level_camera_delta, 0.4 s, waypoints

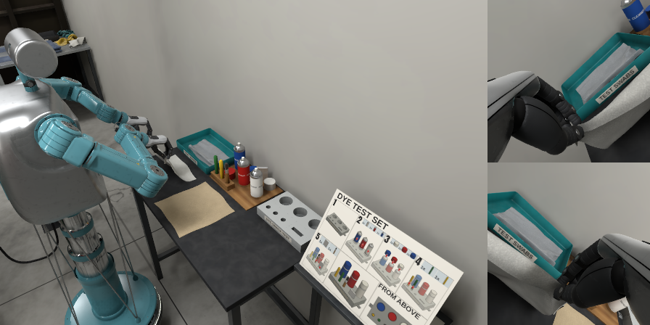R -379 880 1330, 19 97 13, 80 -23 56, 0, tips 17 42 125, 21 56 125, 5 53 127. L -494 881 1496, 18 98 13, -80 22 -55, 0, tips 17 -39 123, 21 -53 124, 5 -47 125. Base. Camera 1038, -2 57 82, 100 4 0

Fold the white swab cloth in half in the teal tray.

R509481508502500498500t501520492i499492497m500491496 L508481507502500497500t500489496i499506497m500506497 B500500500
